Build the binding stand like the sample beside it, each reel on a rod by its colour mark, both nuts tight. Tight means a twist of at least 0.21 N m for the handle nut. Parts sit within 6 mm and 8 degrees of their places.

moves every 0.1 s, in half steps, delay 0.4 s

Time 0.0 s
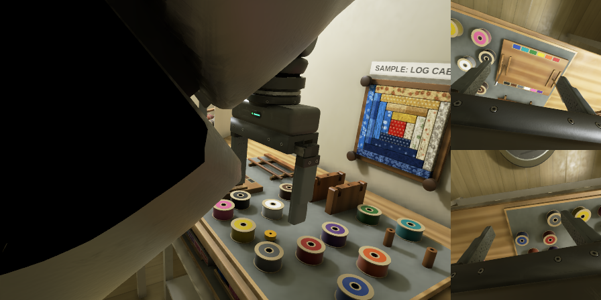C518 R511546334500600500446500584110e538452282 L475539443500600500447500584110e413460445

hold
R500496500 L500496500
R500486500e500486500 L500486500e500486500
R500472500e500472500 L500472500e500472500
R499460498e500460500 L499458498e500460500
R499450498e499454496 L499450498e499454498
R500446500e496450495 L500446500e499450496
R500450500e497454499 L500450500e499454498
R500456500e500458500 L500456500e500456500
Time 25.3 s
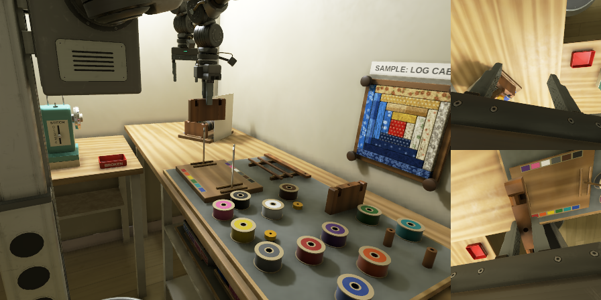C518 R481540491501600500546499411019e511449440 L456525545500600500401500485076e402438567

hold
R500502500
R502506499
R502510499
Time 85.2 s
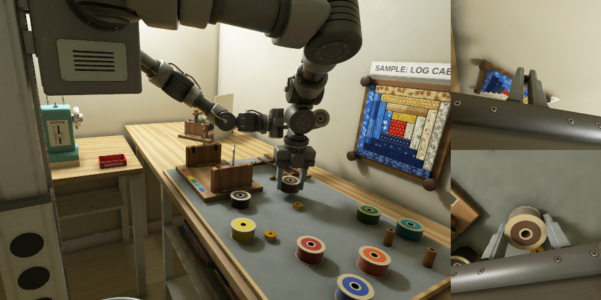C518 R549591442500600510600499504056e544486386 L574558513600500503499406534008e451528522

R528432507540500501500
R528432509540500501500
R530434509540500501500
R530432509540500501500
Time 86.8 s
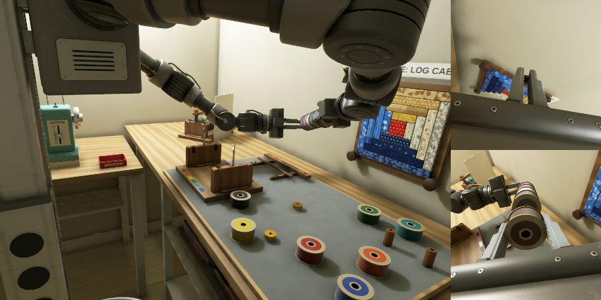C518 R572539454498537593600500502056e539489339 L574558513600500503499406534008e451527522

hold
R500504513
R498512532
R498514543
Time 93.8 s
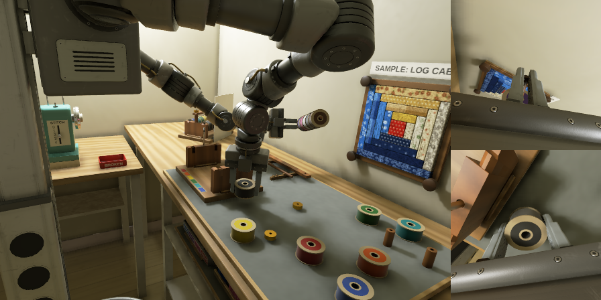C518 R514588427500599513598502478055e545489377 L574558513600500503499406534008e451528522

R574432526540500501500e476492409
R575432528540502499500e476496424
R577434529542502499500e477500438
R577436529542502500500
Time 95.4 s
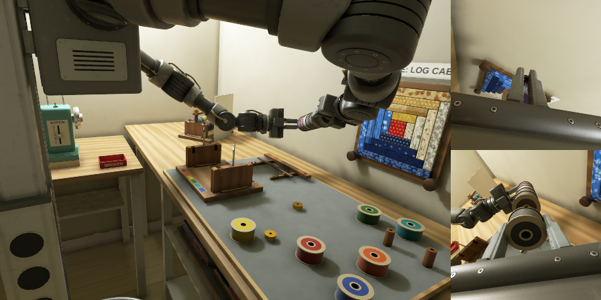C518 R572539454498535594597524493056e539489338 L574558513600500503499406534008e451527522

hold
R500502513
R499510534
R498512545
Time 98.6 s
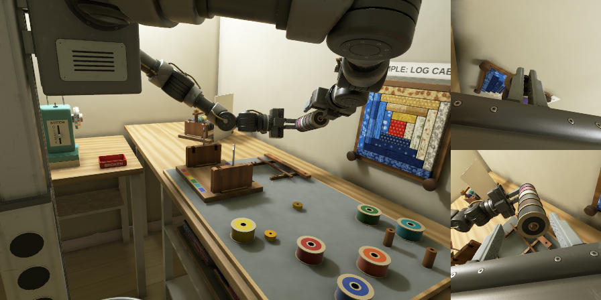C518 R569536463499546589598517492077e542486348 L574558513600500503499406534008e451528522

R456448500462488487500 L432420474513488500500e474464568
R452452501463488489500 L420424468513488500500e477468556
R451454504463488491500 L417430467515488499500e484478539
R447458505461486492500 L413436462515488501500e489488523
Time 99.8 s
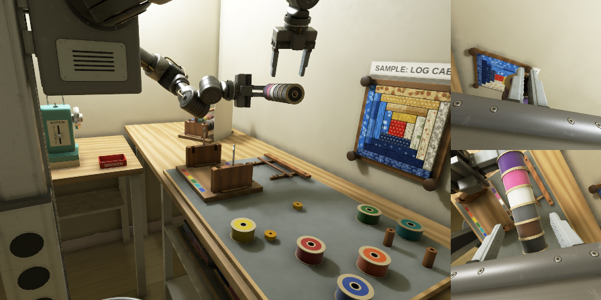C518 R540511464500595531599495515077e537437378 L536526497598501522499400510008e443521539

R482534502478490499500 L493510498
R496520499
R499508498
L499500496
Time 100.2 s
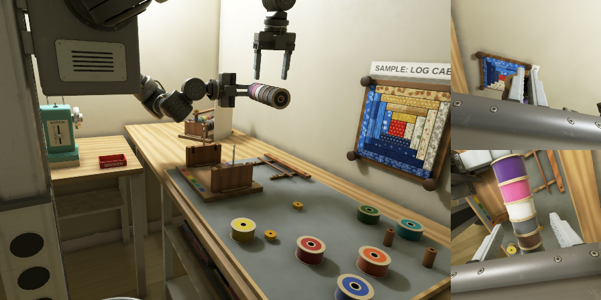C518 R529517466500600505597499526077e530432402 L523527492596500529500400502008e431547522

R497500499500500500500
hold
R500510500
R501536497
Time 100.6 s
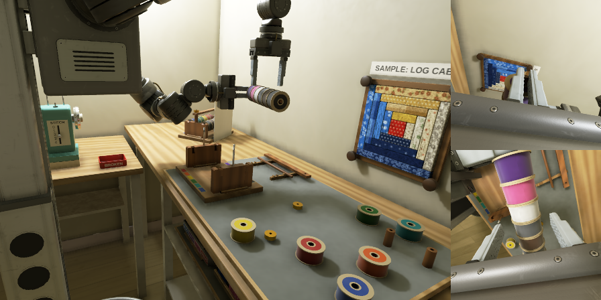C518 R528519466500600500596500529077e528432406 L523527492596500529500400502008e430548521

R501556496500502500500e513530506
R499556498e511530509
R500542500e509524508
R498522501
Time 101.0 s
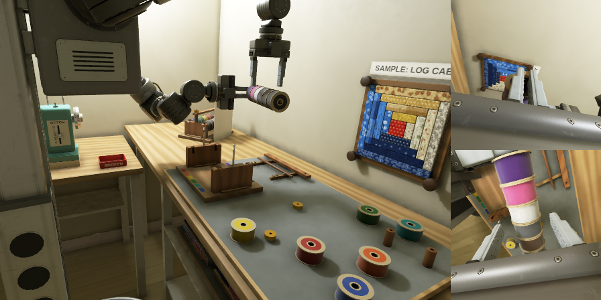C518 R528521466500600500596500529077e528433406 L523527492596500529500400502008e430548521

R498506501
hold
R500498500500500500460
R500500500500500500460
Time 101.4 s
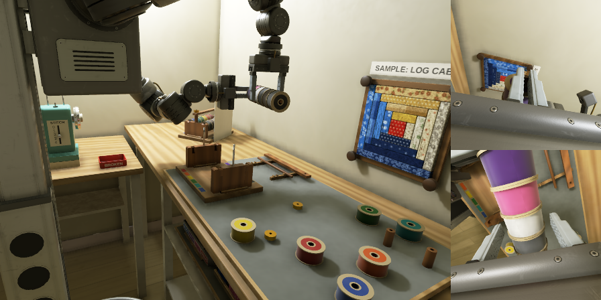C518 R528531465500600500596500528077e531439408 L523527492596500529500400502008e430548521

R500500500500500500460
R500498500500500500460
R500498500500500500490
R499498498500500500490
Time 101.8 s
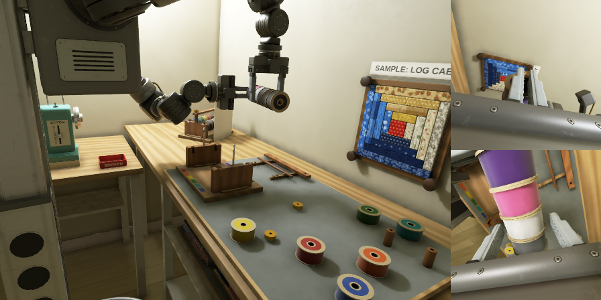C518 R528531465500600500596500528068e531439408 L523527492596500529500400502008e430548521

R497500499500500500490
hold
hold
hold
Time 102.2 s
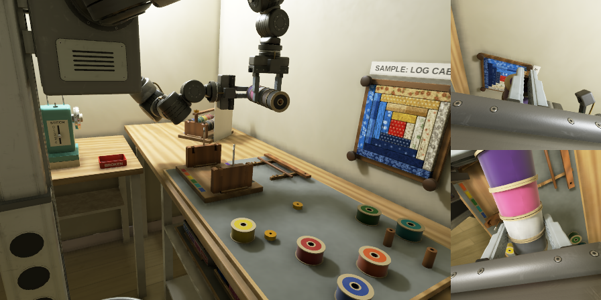C518 R528531465500600500596500528057e531439408 L523527492596500530500400502008e430548521

hold
L500500500500498500522
hold
hold
hold
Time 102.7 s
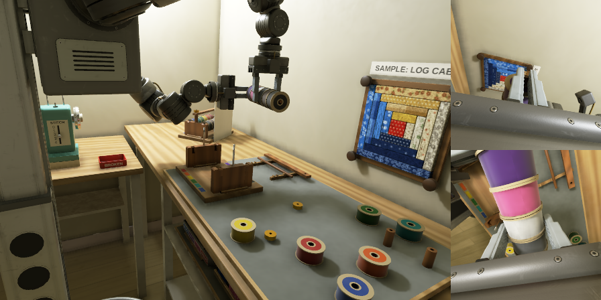C518 R528531465500600500596500528057e531439408 L523527492596500529500400502008e430548521

R500498500
hold
hold
hold
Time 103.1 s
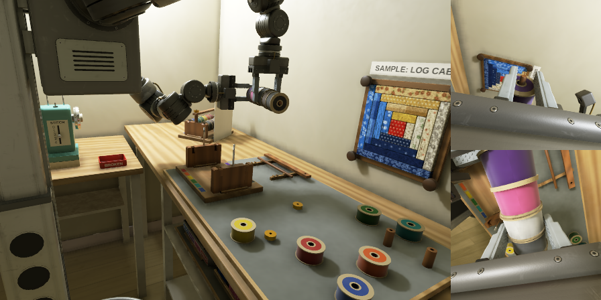C518 R528531465500600500596500528057e531439408 L523527492595500530500400502030e430548521

hold
hold
L467498490498502501500e471530478
L441496486495502504500e447554455
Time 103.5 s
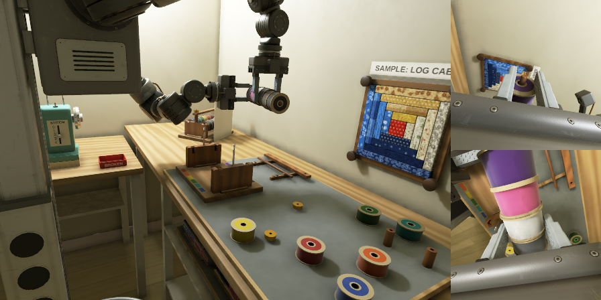C518 R528531465500600500596500528057e531439408 L523527492595500530500400502030e430548521

L460480518489500512500e456544456
L505462558483498518500e490512476
L541458585480498522500e516490499
R501502502 L553466594480498522500e529472530
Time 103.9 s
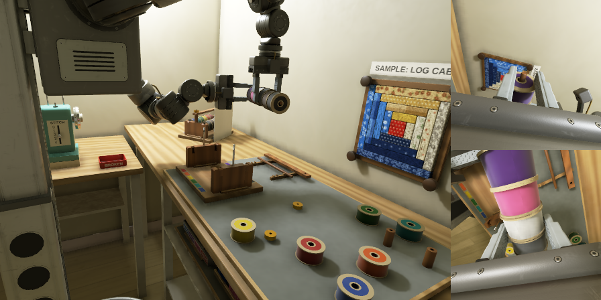C518 R528532465500600500596500528057e531440408 L518528491596502529501400504030e425553516

R491504505500498500500 L544474580483498518500e523462556
R477506506500496500500 L529476566486498515500e506468555
R467508507500494500500 L519478555489498512500e492500507
R462512506500494500500 L516480554489498512500e500532432
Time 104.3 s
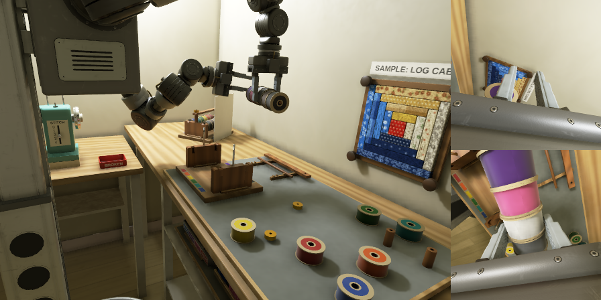C518 R528531465500600500596500528057e531439408 L521521503594517529513402515030e425554514

R461528509500494500500 L516484560487498513500
R458546508500492500500 L514488567488496515500
R454560509500490500500 L512488574489496516500
R448572513501490502500 L508484592485496518500
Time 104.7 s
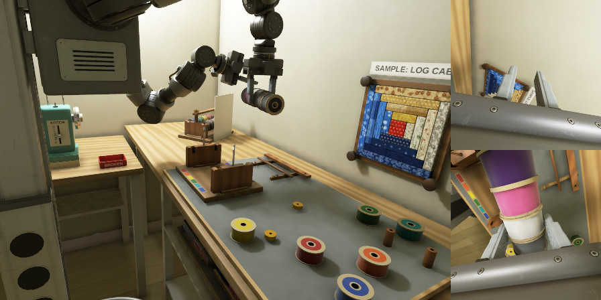C518 R523533467500600500595500531057e531440409 L527516517591530529523406524030e427549521

R439588519500488500500 L499486610482494521500
R440598516500486500500 L485490617480492523500
R448598513500486500500 L473498619483492525500
R465580510500490500500 L461518610482492523500
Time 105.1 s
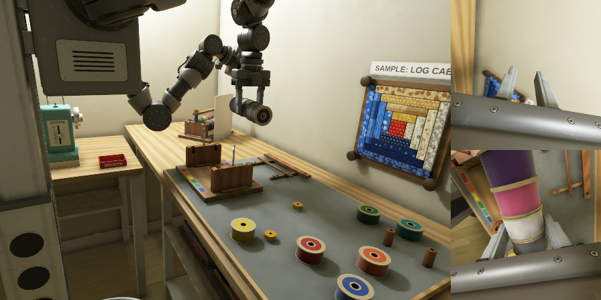C518 R515543468500600500593500536057e530445415 L530513530586542527533412533030e436552498

R482560504500494500500e492540522 L456536595482490523500
R494532500 L462546563486492520500
R499510498 L477548531490494514500
L490532508496496508500
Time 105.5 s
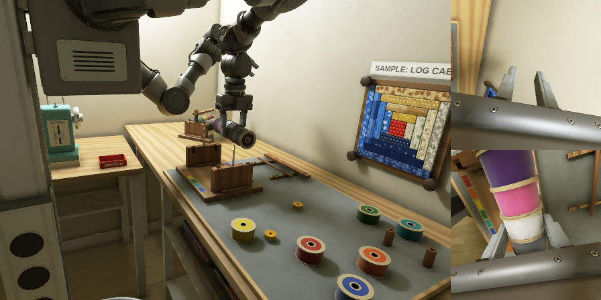C518 R503563472500600499590500545057e528459425 L527513554577559523545424546030e450540500

L496514501
R499498498
hold
hold
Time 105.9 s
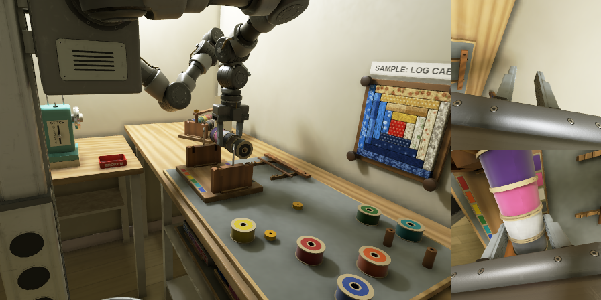C518 R502569472500600500589500546057e527465428 L520522565568570521551434556030e450537508

hold
hold
hold
hold
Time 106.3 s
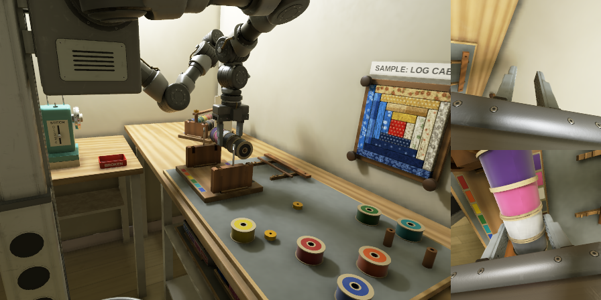C518 R502569472500600500589500546057e527465428 L520523565568570521551434556030e449538508

R500502500
R500506500
R500510500
R500510500
R497510499
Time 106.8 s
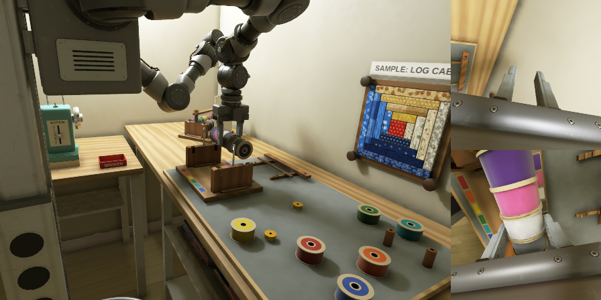C518 R502569472500600500589500546057e527465428 L520523565568570521551434556030e449538508

R497510499
R499510498
R500510500
R500510500
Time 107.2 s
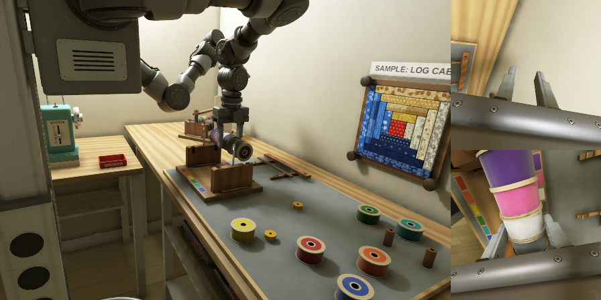C518 R502571472500600500589500546057e527467428 L520523565568570521551434556030e449538508

R500510500
R500510500
R500510500
R499512498
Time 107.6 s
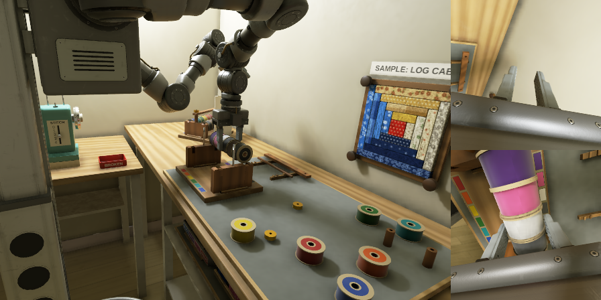C518 R502573472500600500589500546057e527469428 L520523565568570521551434556030e449538508

R497512499
R499512498
R500510500
R500510500
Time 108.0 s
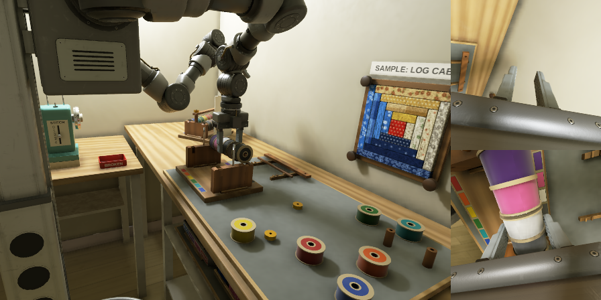C518 R502575472500600499589500546057e526470429 L520523565568570521551434556030e449538508

R498510501
R500510500
R500510500
R500510500
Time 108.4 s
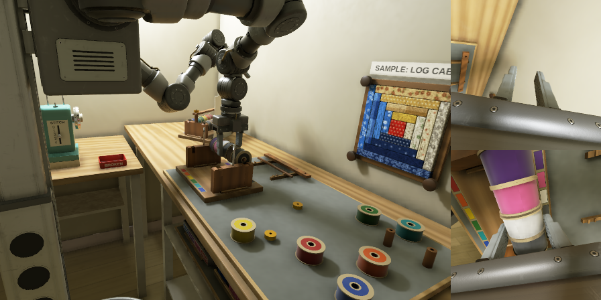C518 R502578472500600500589500546057e527472429 L520523565568570521551434556030e449538508

R500510500
R499510498
R499512498
R500500500500500500500
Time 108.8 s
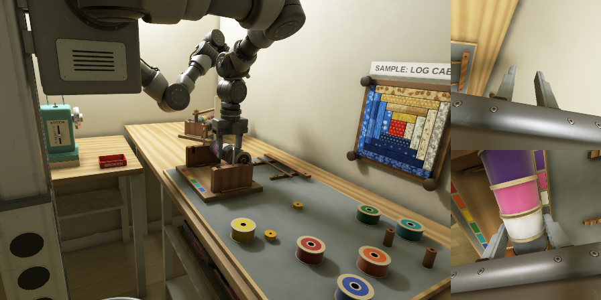C518 R502580472500600500589500546057e526474429 L520523565568570521551434556030e449538508

hold
hold
hold
hold
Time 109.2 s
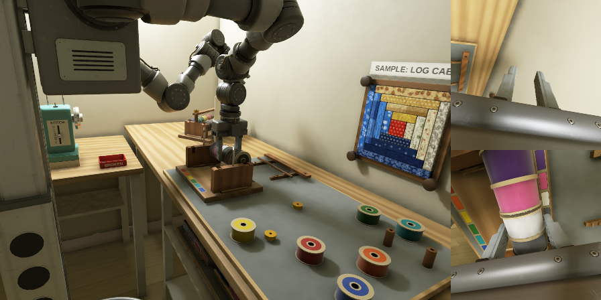C518 R502582472501600499589500546057e526475430 L520523565568570521551434556030e449538508

hold
R501484497503500501500
R501470497
R500462500
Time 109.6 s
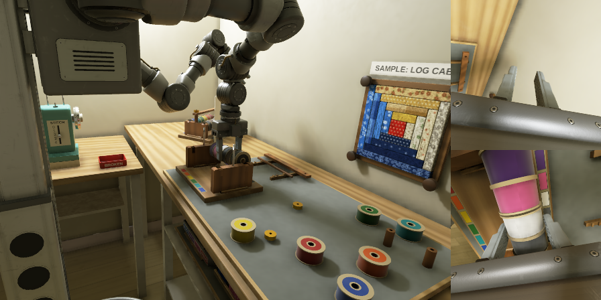C518 R502582472500600499589500546057e526475430 L520523565568570521551434556030e449538508

R498462501
R498462501
R500462500
R501464497
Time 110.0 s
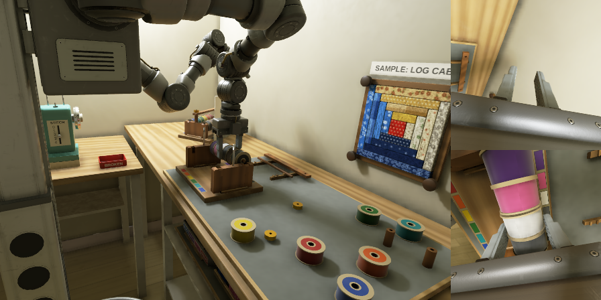C518 R502579472500600500589500546057e527473428 L520523565568570521551434556030e449538508

R502466499
R500480500
R498492501
hold
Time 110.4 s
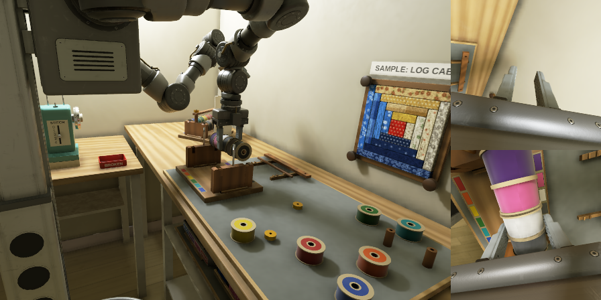C518 R502572472500600500589500546057e527468428 L520523565568570521551434556030e449538508

hold
hold
R500496500508500504500
R501494502513498506500
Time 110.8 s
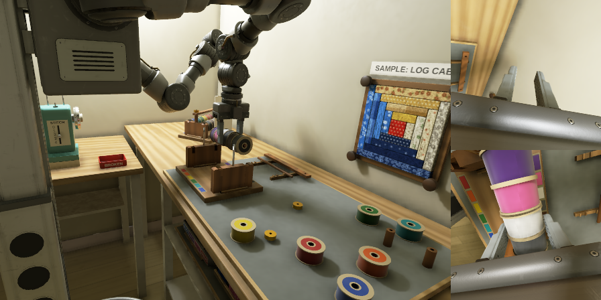C518 R502567472500600500589500546057e527465427 L520523565568570521551434556030e449538508

R500500500513498506500
R500508500509498503500
R500510500
hold
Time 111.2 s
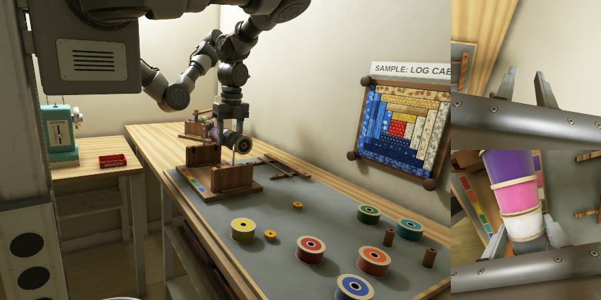C518 R502567472498600503589500546057e529465424 L520523565568570521551434556030e449538508

hold
hold
hold
hold
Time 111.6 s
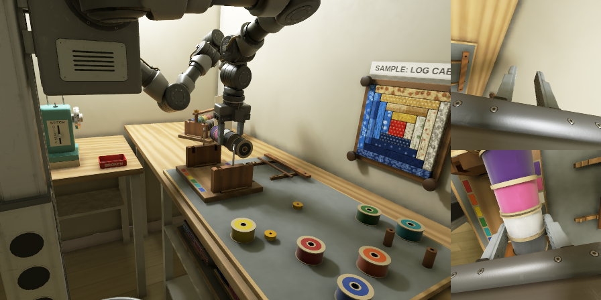C518 R502568472496600508588499547057e531466421 L520523565568570521551434556030e449538508

R498498501506500504500
R497498503516500509500
R497500503518500511500
R500504500513500506500
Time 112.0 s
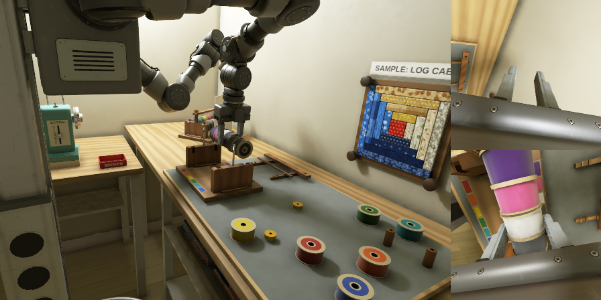C518 R502568472496600508588499547057e531467421 L520523565568570521551434556030e449538508

R500508500
R498510501
R498510501500500500500
R503506497
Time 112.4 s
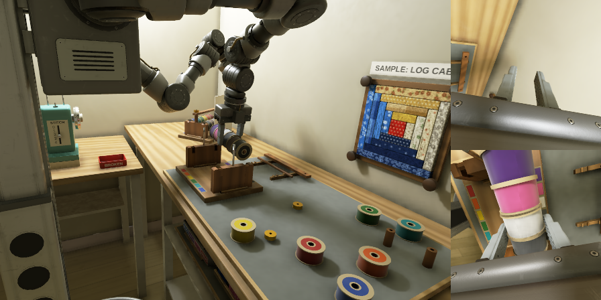C518 R502568473491598516588500547057e535469416 L520523565568570521551434556030e449538508

R506504492
R506504492
R502506493
R499506498497500499500
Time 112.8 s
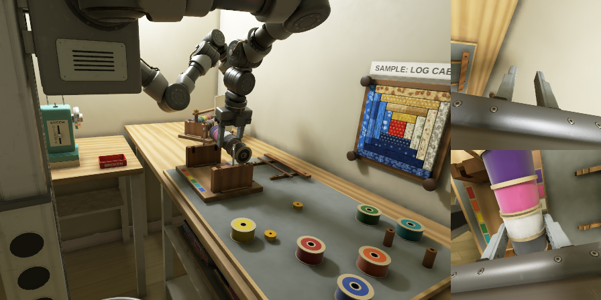C518 R502571473490598518588500547057e536471414 L520523565568570521551434556030e449538508

R498508501
R500510500495500497500
R500510500495500497500
R500510500
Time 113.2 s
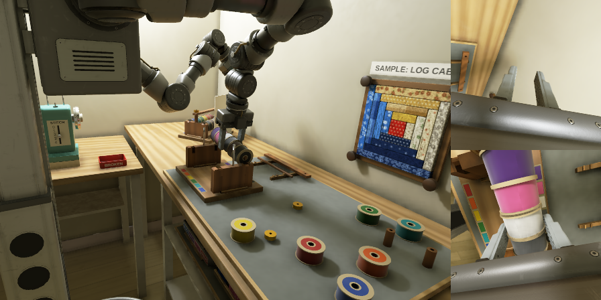C518 R503572471490598518588500547057e536472413 L520523565568570521551434556030e449538508

R500510500497500499500
R498510501497500497500
R498510501497500497500
R498508501497500497500
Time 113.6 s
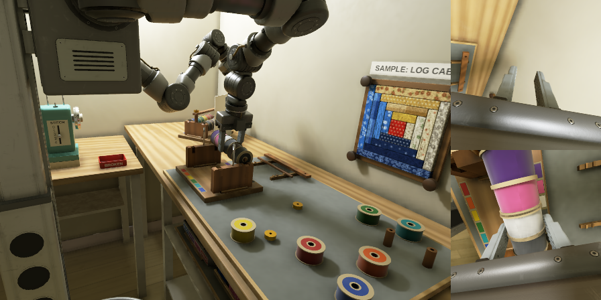C518 R503574472492598515588500547057e535473416 L520523565568570521551434556030e449538508

R500508500495500497500
R500508500
R498510501495500497500
R498510501495500497500
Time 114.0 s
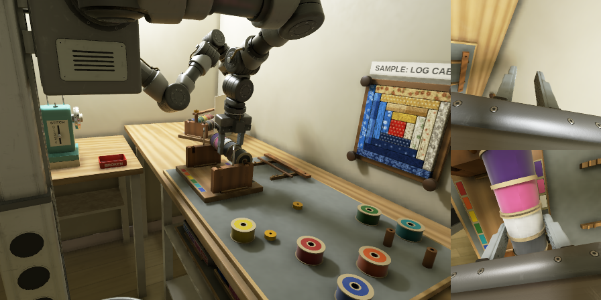C518 R502576472493599513588500547057e534474418 L520523565568570521551434556030e449538508

R498510501
R499508503
R498508501
R500508500
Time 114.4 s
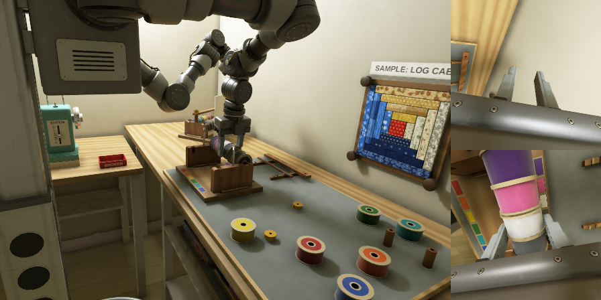C518 R502579472495599510588500547057e532476422 L520523565568570521551434556030e449538508

R500510500
R500510500
R500508500
R499508498
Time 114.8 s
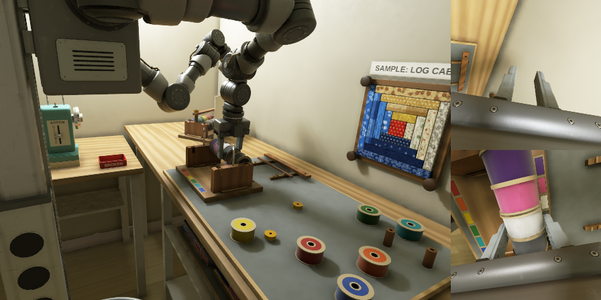C518 R502581472495600509588500547057e531477422 L520523565568570521551434556030e449538508

R499508498
R499508498
R500506500
hold
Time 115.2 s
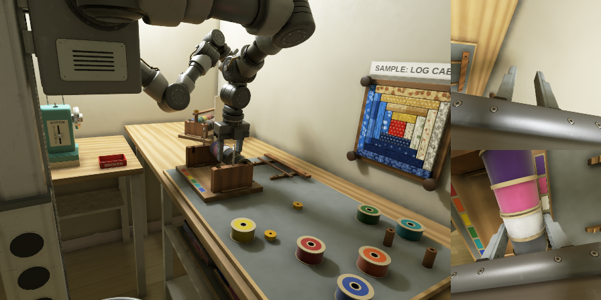C518 R502583472495599509588500547057e531479423 L520523565568570521551434556030e449538508

hold
hold
hold
R500500500500500500511
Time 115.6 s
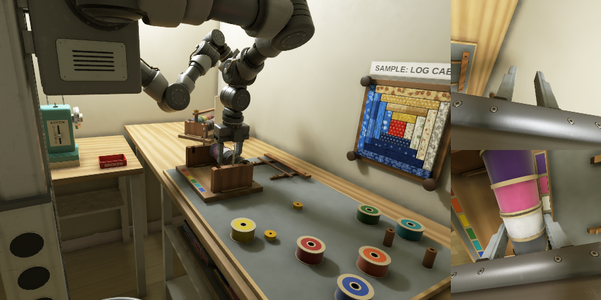C518 R502585472495599509588500547057e531480423 L520523565568570521551434556030e449538508

hold
hold
hold
hold
